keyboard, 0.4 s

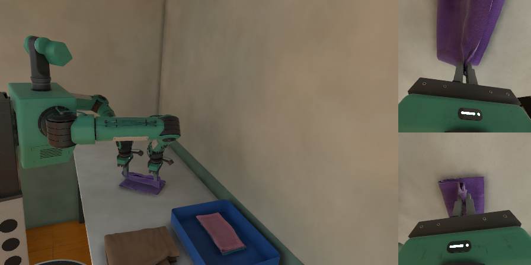R -165 808 1477, 2 98 17, -18 17 -97, 7. L -346 807 1515, 3 99 16, -20 16 -97, 8. Base. Camera 889, 3 32 95, 99 -11 0

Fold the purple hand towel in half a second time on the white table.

R> a1 f6 s4 i2 x3 L> a1 f6 s6 i1 x2
